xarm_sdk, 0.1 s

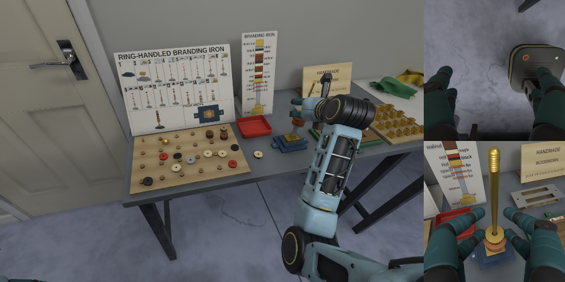R 571 -408 942, 82 -22 -53, -25 -97 0, 24, tips 19 -20 131, 19 20 131, -19 22 132, -19 -22 132. L 251 370 788, 0 0 -100, 0 -100 0, 112, tips 19 66 131, 19 -66 131, -19 -66 131, -19 66 131. Base. Head -12 45. Camera 131 -16 1302, 69 -15 -71, -21 -98 0
right.set_servo_cartesian([571.0, -408.1, 942.5, 179.7, -57.9, -14.5])
right.set_gripper_position(184)
right.move_thumb(18.6, -20.3, 131.1)
right.move_index(18.6, 20.0, 130.9)
right.move_middle(-18.6, 22.0, 131.7)
right.move_ring(-18.6, -21.7, 131.7)
left.set_servo_cartesian([250.6, 369.8, 788.4, 179.9, 0.1, 0.0])
left.set_gripper_position(850)
left.move_thumb(18.6, 66.1, 131.0)
left.move_index(18.6, -66.1, 131.0)
left.move_middle(-18.6, -66.1, 131.0)
left.move_ring(-18.6, 66.1, 131.0)
base.move(0.0, 0.0, 0.0)
head.move(-11.9, 44.9)

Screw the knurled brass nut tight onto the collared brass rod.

right.set_servo_cartesian([571.3, -408.2, 942.2, 179.8, -57.9, -14.5])
right.set_gripper_position(132)
right.move_thumb(18.6, -15.9, 129.6)
right.move_index(18.6, 14.0, 129.0)
right.move_middle(-18.6, 14.1, 128.9)
right.move_ring(-18.6, -12.5, 129.0)
left.set_servo_cartesian([250.7, 369.7, 788.5, 179.9, 0.1, 0.0])
